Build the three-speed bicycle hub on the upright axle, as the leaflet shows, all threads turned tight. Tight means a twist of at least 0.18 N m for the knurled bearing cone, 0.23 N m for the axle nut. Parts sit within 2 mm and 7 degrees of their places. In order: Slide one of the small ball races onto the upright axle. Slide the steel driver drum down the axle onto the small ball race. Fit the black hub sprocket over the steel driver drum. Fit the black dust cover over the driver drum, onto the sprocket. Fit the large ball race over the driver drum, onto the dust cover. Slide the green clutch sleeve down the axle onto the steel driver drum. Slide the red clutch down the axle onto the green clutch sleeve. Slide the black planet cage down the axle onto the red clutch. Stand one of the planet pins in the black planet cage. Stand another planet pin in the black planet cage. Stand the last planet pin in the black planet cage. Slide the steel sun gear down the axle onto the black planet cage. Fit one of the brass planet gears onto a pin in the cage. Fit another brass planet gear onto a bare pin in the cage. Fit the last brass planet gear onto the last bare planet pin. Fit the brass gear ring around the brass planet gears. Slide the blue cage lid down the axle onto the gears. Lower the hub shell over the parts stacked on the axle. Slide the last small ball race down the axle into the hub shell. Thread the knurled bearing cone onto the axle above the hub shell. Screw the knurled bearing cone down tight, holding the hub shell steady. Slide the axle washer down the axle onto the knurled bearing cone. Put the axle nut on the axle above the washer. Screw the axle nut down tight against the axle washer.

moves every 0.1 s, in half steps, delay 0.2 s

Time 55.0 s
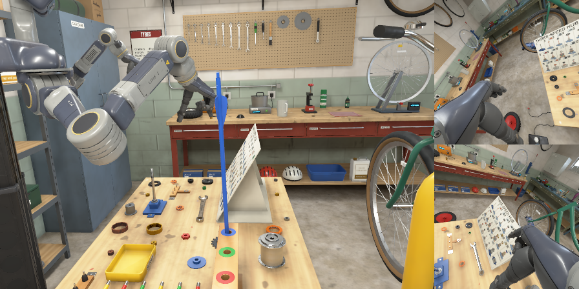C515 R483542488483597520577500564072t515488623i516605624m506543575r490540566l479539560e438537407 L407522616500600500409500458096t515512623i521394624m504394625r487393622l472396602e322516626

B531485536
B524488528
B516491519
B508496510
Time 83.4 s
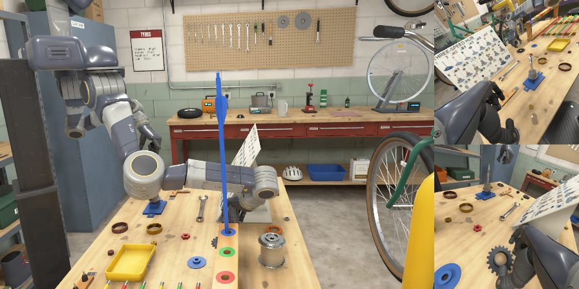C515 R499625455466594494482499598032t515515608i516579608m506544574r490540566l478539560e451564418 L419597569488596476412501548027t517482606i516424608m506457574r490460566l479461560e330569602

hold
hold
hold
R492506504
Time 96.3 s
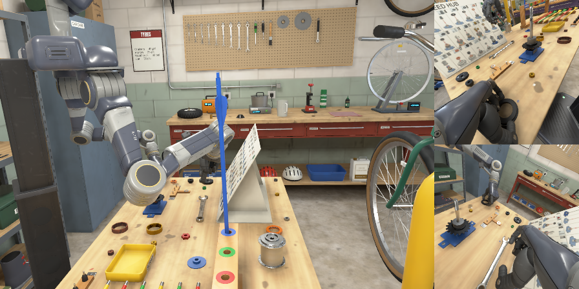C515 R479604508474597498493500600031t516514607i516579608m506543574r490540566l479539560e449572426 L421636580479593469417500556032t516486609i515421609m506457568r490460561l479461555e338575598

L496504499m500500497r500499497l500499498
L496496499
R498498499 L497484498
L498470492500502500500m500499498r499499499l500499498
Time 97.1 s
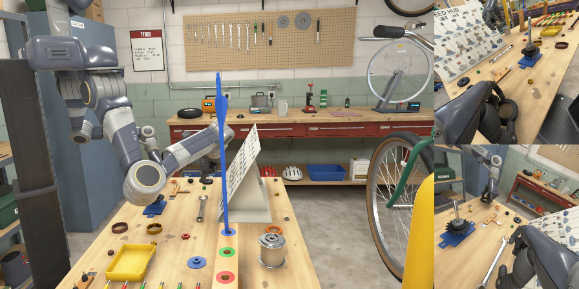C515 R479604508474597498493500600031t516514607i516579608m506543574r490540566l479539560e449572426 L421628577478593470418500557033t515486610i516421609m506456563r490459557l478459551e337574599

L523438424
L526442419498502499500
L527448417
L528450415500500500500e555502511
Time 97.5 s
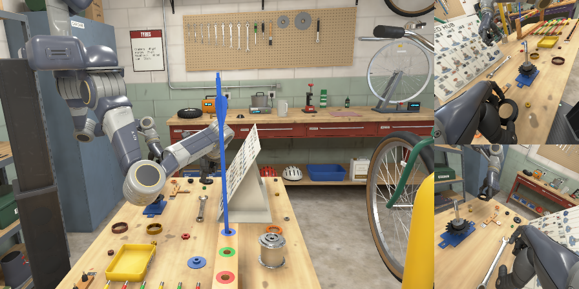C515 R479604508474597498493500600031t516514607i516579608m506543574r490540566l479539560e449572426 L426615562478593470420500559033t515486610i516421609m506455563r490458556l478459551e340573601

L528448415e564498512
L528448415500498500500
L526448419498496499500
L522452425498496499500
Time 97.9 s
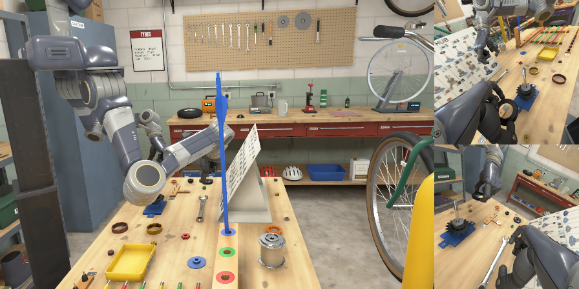C515 R479604508474597498493500600031t516514607i516579608m506543574r490540566l479539560e449572426 L432603543477593471420499560033t515486610i516421609m506455563r490458556l478459551e352574603

L518460437498496499500
L512472457498496499500
L506480473
hold
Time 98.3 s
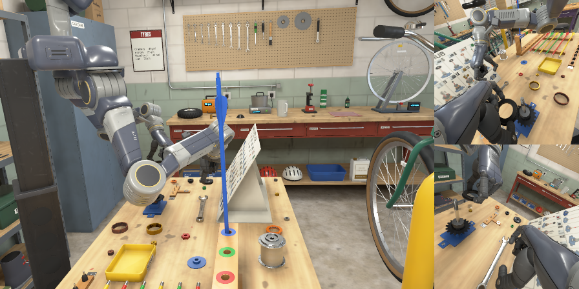C515 R479604508474597498493500600031t516514607i516579608m506543574r490540566l479539560e449572426 L438593527478593469418500557033t515486610i516421609m506455563r490458556l478459551e370573602

L497498498
L497500501500498500500t501491498r500499500
hold
hold
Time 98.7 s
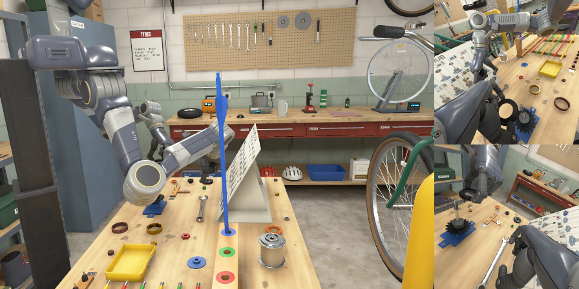C515 R479604508474597498493500600031t516514607i516579608m506543574r490540566l479539560e449572426 L438592525479593469418500557033t515486610i516421609m506455563r490458556l478459551e371573602

L491500492
L485500483502500501500
L479500471503500502500e513498499
L476502464503500502500
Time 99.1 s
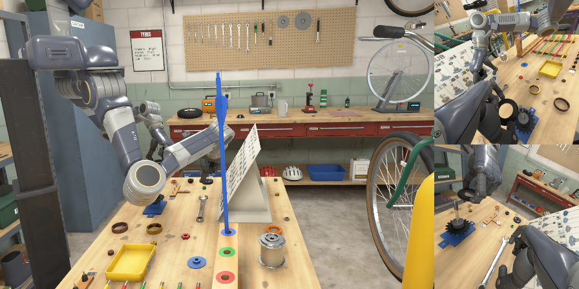C515 R479604508474597498493500600031t516514607i516579608m506543574r490540566l479539560e449572426 L438592524479593469417500556033t516486610i516421609m506455563r490457556l478459551e371573602

L479506471
L485512480502502501500
L491526492
L494542498
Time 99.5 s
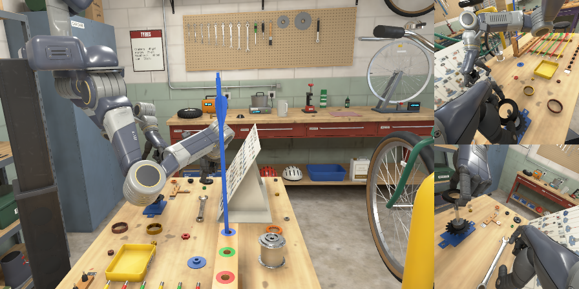C515 R479604508474597498493500600031t516514607i516579608m506543574r490540566l479539560e449572426 L433593518477593471417497556033t516486610i516421609m506455563r490457556l478459551e373574600

L497558501
L497570501
L497568501e472512491
L497558501e479506495
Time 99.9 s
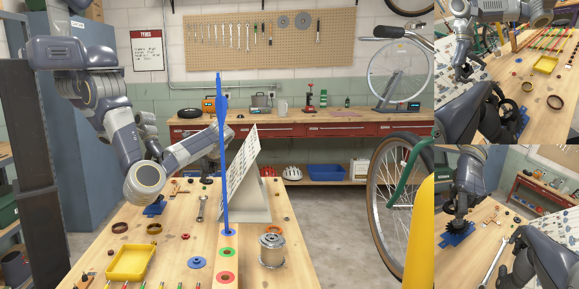C515 R479604508474597498493500600031t516514607i516579608m506543574r490540566l479539560e449572426 L433604517476593472418497557033t516486610i516421609m506455563r490457556l478459551e369577598

L497542501
L497526501
L497514501
L500506500
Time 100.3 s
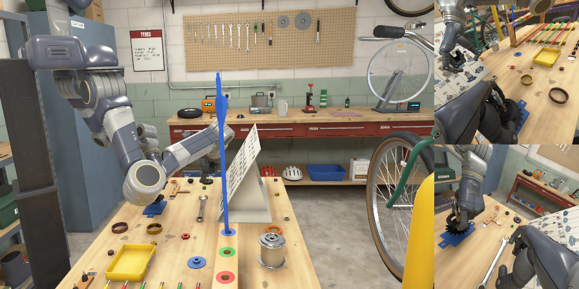C515 R479604508474597498493500600031t516514607i516579608m506543574r490540566l479539560e449572426 L433616517476593472418497557033t516486610i516421609m506455563r490457556l478459551e364579596

L500504500
L500504500
L497506501
L497506501
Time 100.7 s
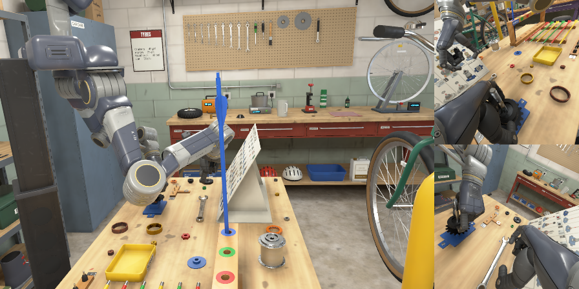C515 R479604508474597498493500600031t516514607i516579608m506543574r490540566l479539560e449572426 L433618517477593472418497557033t516486610i516421609m506455563r490457556l478459551e364579596

L497504501
hold
hold
L497506501
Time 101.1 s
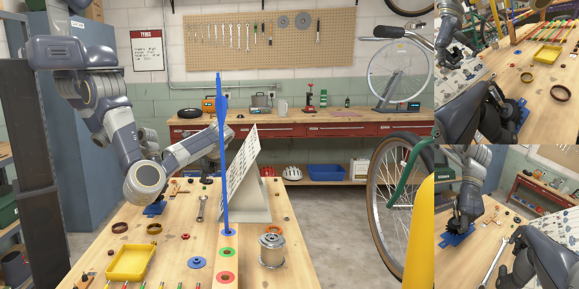C515 R479604508474597498493500600031t516514607i516579608m506543574r490540566l479539560e449572426 L433619517477593472418497557033t516486610i516421609m506455563r490457556l478459551e364579595

L497514501
L498514499
L497510501t500493498i500507498
L497502501t500498500i500502500
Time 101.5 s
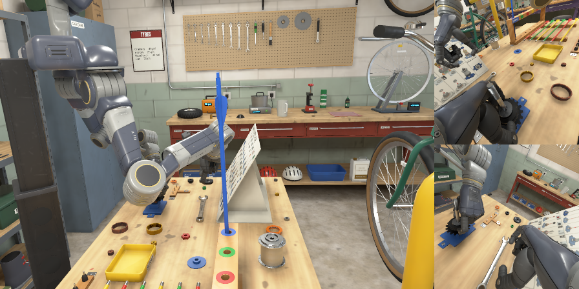C515 R479604508474597498493500600031t516514607i516579608m506543574r490540566l479539560e449572426 L433621517477593472418497557033t516486610i516421609m506455563r490457556l478459551e363580595

L497496501t500501501i500499501
L498492499t499501503i500498504
L498490499t499503506i500496506
L497494501t500504506i500495508m500501503r500501502l500501501
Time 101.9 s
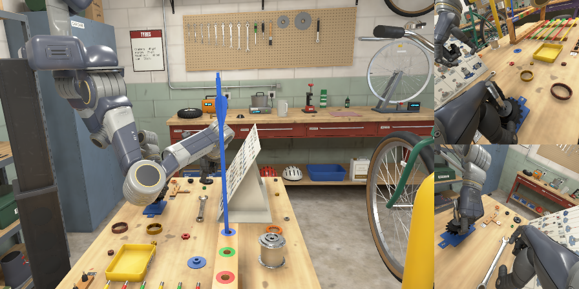C515 R479604508474597498493500600031t516514607i516579608m506543574r490540566l479539560e449572426 L433621517477593472418497557034t516487610i516421610m506455563r490457556l478459551e363580595

Lt500503504m500501506r500503504l500501503
Lt500502502i499498502r500502506l501502506
Lm500500506r500501504
R498498499t499497504i499504506 L497498501m500500506r500500502l500500503
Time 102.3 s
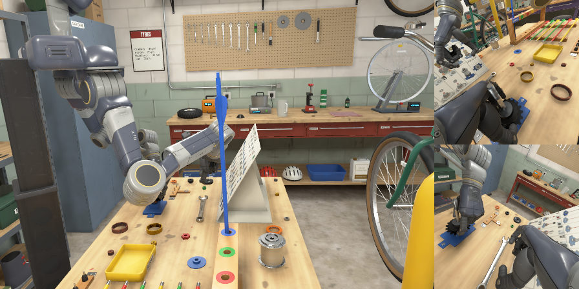C515 R479604508474597498493500600031t516514607i516579608m506543574r490540566l479539560e449572426 L433620517477593472418497557040t516491616i516415618m506456567r490459559l478460553e363580595

R506494494499502502500t499496506 L499490504r500500502l500500502
R518488488501506503500 L505478511r500500502l500500502
R528486469501512506500 L515472525m500500501r500500502
R539484446501518506500 L524468540500498500500r500500502l500500502
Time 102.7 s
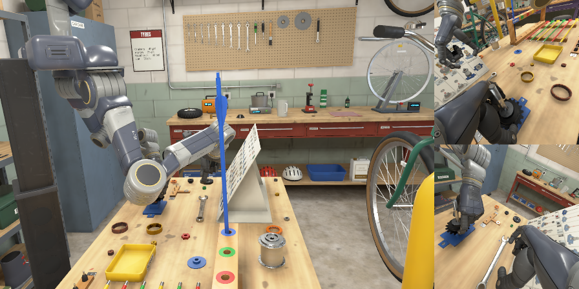C515 R480603507473596498495500600037t515511612i515583614m506543574r490540566l479539560e449572425 L433619518477593472418497557041t515491617i515415618m506456573r490460563l478461557e363579595

R542484424499522504500e482486469 L519464554501494498500r500500502
R540484409499524504500e476484464 L509462562502490497500
R534488403499524504500e468488469 L497458575503486495500
R535494405501526503500e469490474 L485454586505484496500
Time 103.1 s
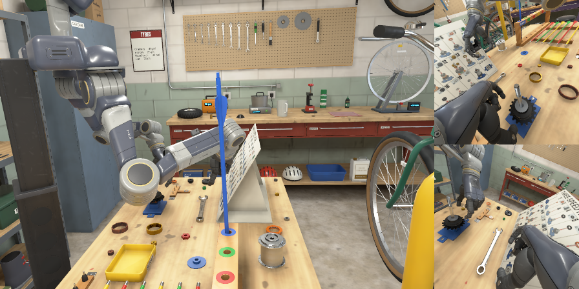C515 R489600494470595503509500600037t515511613i515583614m506543574r490540566l479539560e447570421 L438612528478593472416497554041t515491617i515415618m506456574r490460565l478461559e364577599

R541504414501528503500e479492481 L477454591504482498500
R552514424499530502500e492492487 L473454590504484498500
R563528439499532502500 L470456591504486498500
R570540453501534503500 L468456590504488498500
